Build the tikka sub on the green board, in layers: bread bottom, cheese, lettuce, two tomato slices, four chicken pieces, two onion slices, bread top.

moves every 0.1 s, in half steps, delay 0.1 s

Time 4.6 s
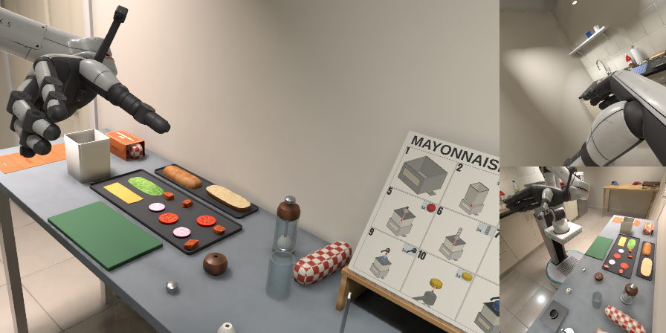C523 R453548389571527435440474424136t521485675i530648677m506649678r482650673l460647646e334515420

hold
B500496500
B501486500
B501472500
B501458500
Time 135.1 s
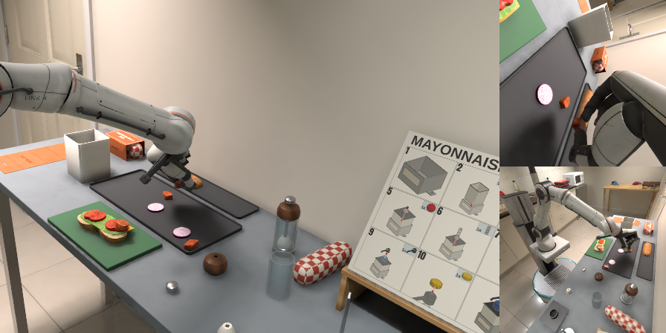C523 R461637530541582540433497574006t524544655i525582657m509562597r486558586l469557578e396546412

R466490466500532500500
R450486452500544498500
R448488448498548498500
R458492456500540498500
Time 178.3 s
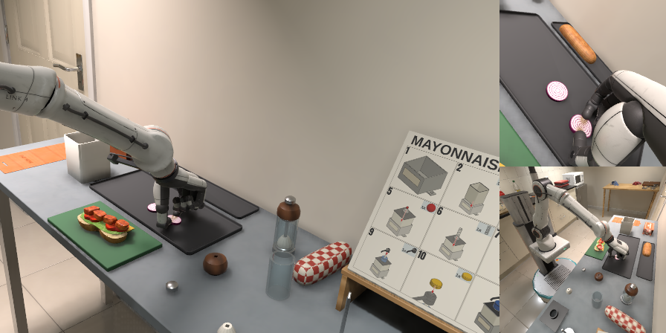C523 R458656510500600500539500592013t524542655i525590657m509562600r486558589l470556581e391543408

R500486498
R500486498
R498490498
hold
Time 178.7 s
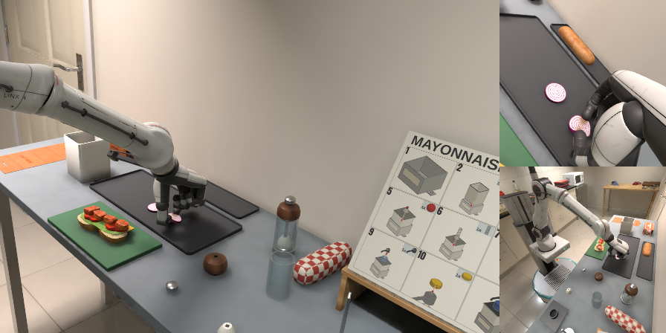C523 R458654510500600500539500592012t524542655i525589657m509562600r486558589l470556581e390542408

hold
hold
R492480490
R480462482500502500500
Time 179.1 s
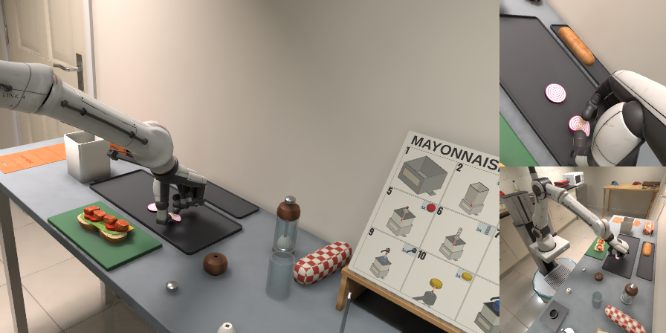C523 R458654510500600500539500592012t524542655i525589657m509562601r486558589l470556581e390542408

R466444472500506500500
R456438466500508500500
R444444456500510500500
R434462448498512500500
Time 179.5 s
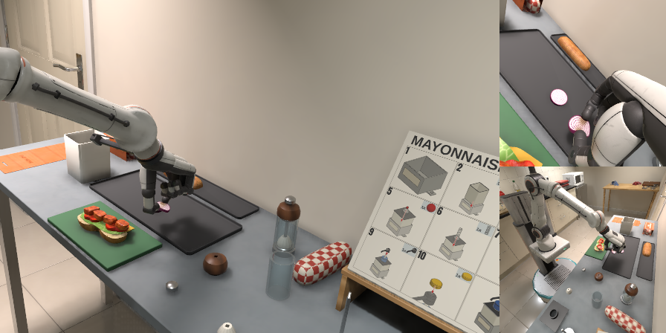C523 R450642504501600501543499590012t524542655i525589657m509562601r486558589l470556581e382537399

R428478444498514500500
R426490444498514500500
R430502446498512502500
R440510454498508502500
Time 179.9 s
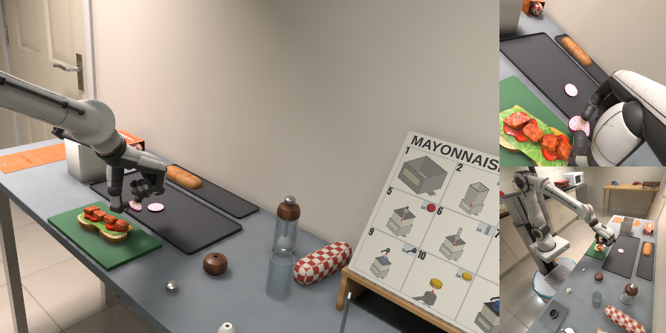C523 R434638492501600501552498585012t524542655i525589657m509562601r486558589l470556581e369533384

R462518470496504502500
R484524488496502502500
R498518498
hold
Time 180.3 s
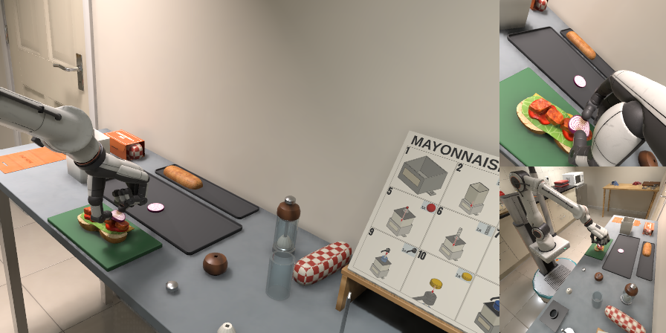C523 R427642487501600500555500584012t524542655i525589656m509562601r486558589l470556581e364533377

hold
R500502498
R500504496t500499500i500502500m500500501r500500501l500500501
R500504496t499494500i499507500m499500503r500500503l500500502
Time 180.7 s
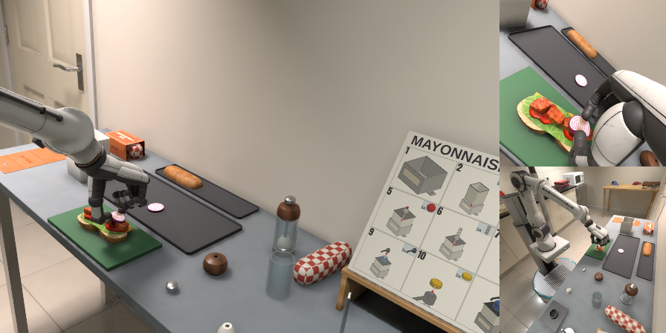C523 R427643487500600500555500584012t524542655i525589657m509562601r486558589l470556581e365533378

R500502498t499491501i499510500l500500503
Rt500492501i499509500m500500503r500500503
Rt500495500m500500502r500499502l501499502
Rt500498499m500500502
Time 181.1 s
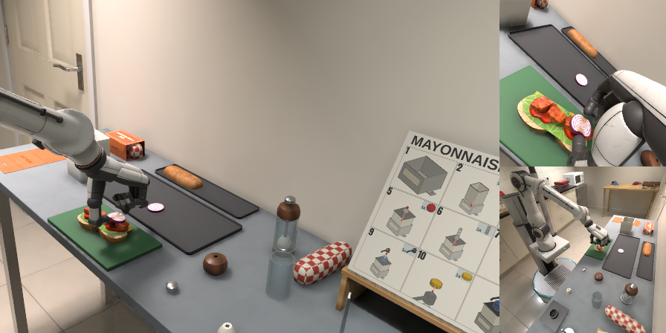C523 R427643487500600500555500584027t523533656i523600657m509562604r486558593l469556584e365533378

R500498498t500500499
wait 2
R500476500t500499500
R504458508
R524470540500496500500
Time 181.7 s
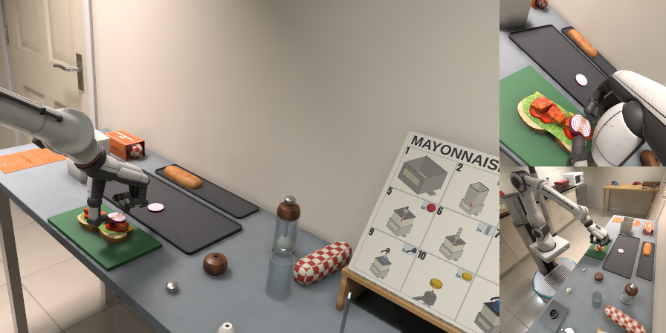C523 R427641487500600500555500584028t523532655i523601657m509562606r486557594l470555585e365533377

R544498574500490500500
R553518594500488500500
R553526596502490500500
R553532596502490500500
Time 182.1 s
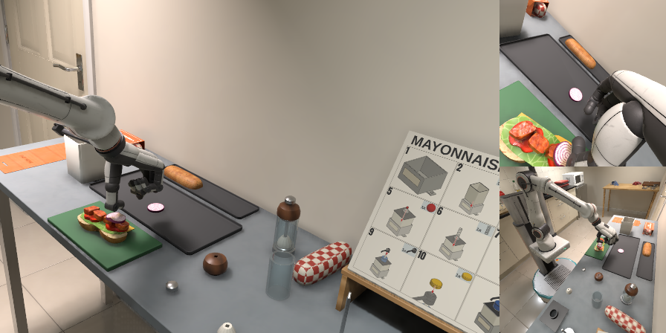C523 R435639501500600499550501587029t523532655i523601657m509562606r486557594l470555585e372534390

R551536590504490500500
R544532574504492498500
R532524552504496498500
R514510528
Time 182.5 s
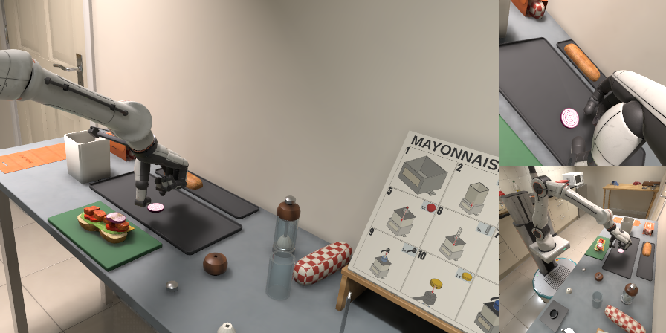C523 R446647520499600498543502590029t523532655i523601657m509562606r486557594l470555585e385541409

R504502506
R500498498504500498500
hold
hold
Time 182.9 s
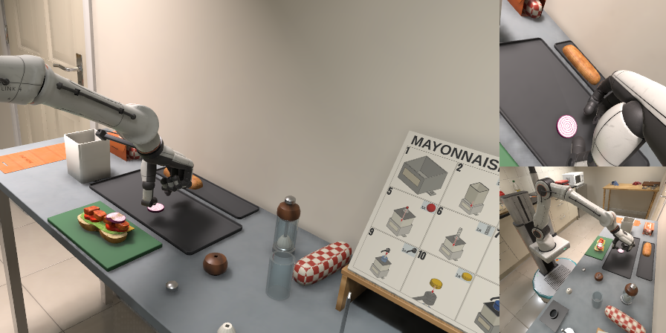C523 R448648524500600499543500590029t523532655i523601657m509562606r486557594l470555585e387543412

R486518504
R474536510
R478540508500498500500
R492528502
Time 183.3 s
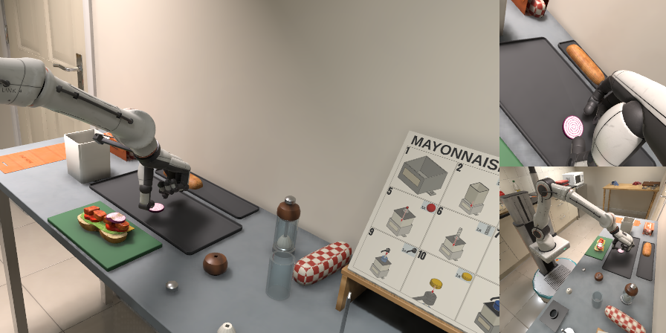C523 R445653526500600500543500590029t523532655i523601657m509562606r486557594l470555585e387544414

R498524498502500500500
R498518498
hold
hold
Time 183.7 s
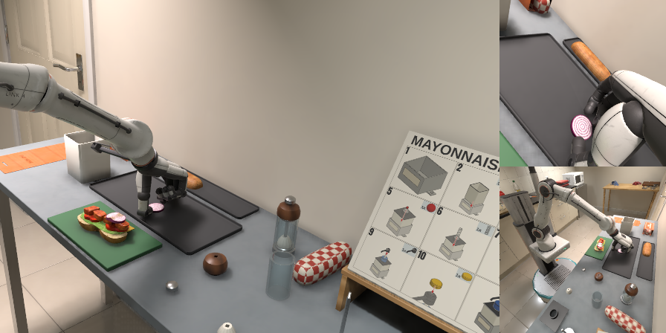C523 R445657527501600501542499591028t523531654i524600655m509562606r486557594l470555585e387545416

Rt501506500i500499501
R498512496t501508500i501493501
Ri501491501
Ri500496501
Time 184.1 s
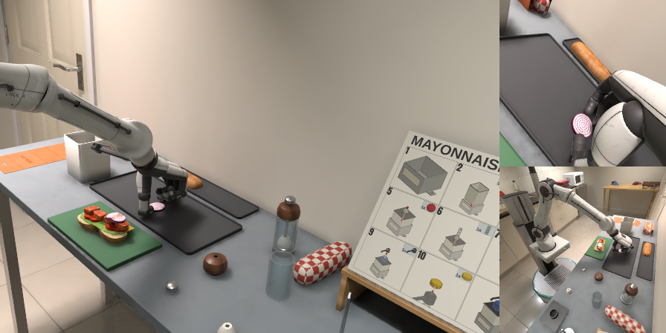C523 R445657527501600501542498591021t524537654i524596655m509562606r486557594l470555585e388545416

Ri500496501
Rt500503500
Rt500503500
Rt501504500i500500501
Rt500503499i500498500m500500499r500500499l500500499
Rt501509497i501492497m500500496r500501496l500501497
R498512494t501515495i502486495m500499495r500500496l501500496
Rt501515495i502485495m500500495r500500496l501501496
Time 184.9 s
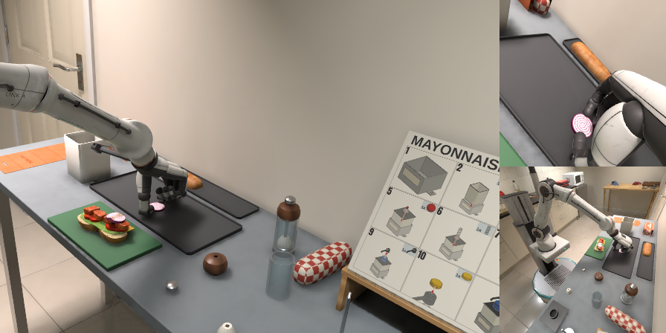C523 R445657527501600501542499591017t524540654i524593655m509562604r486557592l470556583e388545416

Rm500500495r500500496l501501496
Rt502512497i502488497m500500496r500500496l501501496
Rt502512497m500500496r500501496l500501497
Rt502510497m500500496r500501496l500501497
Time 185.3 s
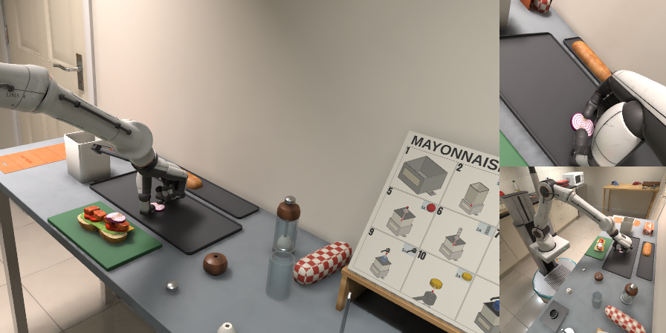C523 R445658526501600501542499591008t524545652i525588653m509561597r486557587l470557578e388545416

Rt501508498i501492498m500500496r499501496l500501497
Rt501505499i501495499m500500496r499501496l500501497
Rt500503500i500497500m500501497l500501497
Rt500502500i500498501m500502498r500502498l500501498
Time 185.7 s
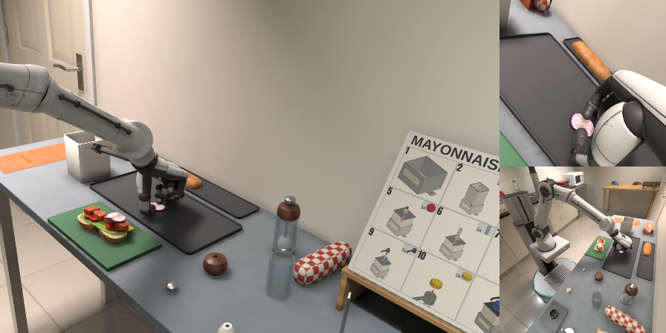C523 R445657526501600501542499591007t525546653i525587654m509561592r486558582l469558574e388545416

Rt500502500i500499501r500502499
Rt500501500m500501502r500501502l501499502
Ri500499501m500499504r500500504l501499504
Rt500501500i500500501m500499506r500499505l501498505
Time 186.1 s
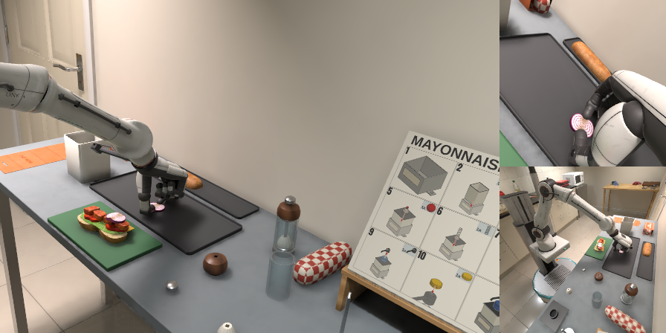C523 R445657527501600501542499591011t524544654i525588655m509563591r486560581l469558574e388545416

Rm500499505r500499504l501499504
Rt500501501m500500505r500499504l501499503
R498508496m500500504r500499503l501499503
R498506496
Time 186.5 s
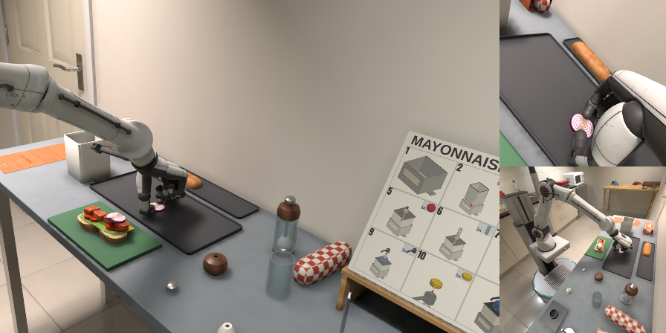C523 R445657527501600501542499591011t524543654i525588655m509562598r486558587l470557579e388545416

R498502494r500500501l500500501
R498500494m500500501
R500500496
R500498496
R500496496r500500501
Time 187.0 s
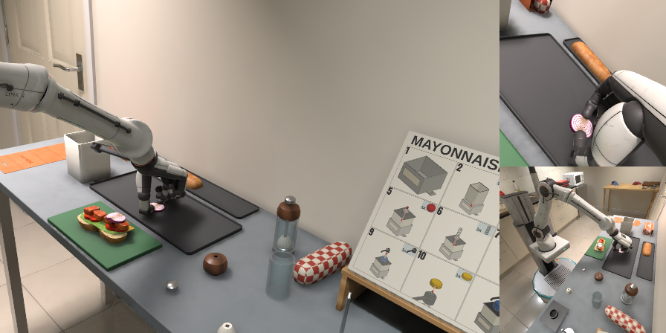C523 R444657526500600501542499591012t524542655i525589656m509562600r486558589l470556580e387545415

hold
R500494498
hold
R500494498
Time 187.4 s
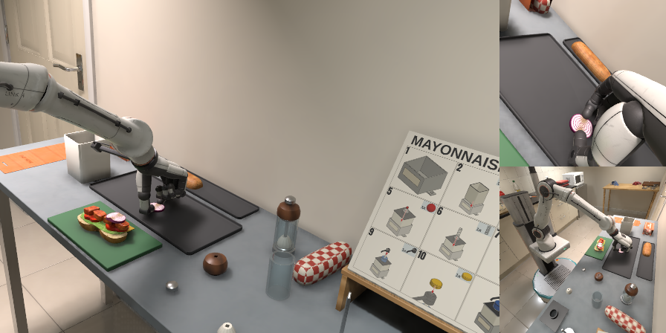C523 R444656526500600500542500591012t524542655i525590656m509562600r486558590l470556580e387545415

R498492498
R498490498
R500488496
R500486496
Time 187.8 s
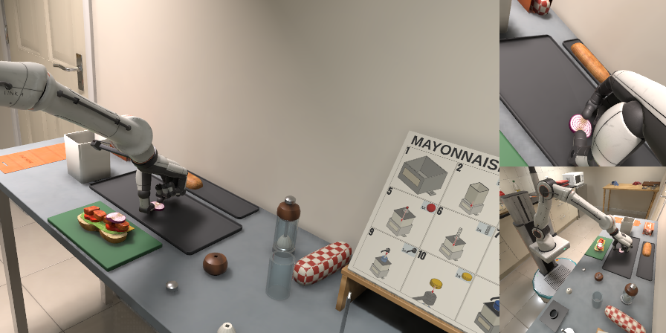C523 R444655526500600500542499591012t524542655i525590656m509562600r486558590l470556580e387544415

R500486498
hold
R500496498
hold
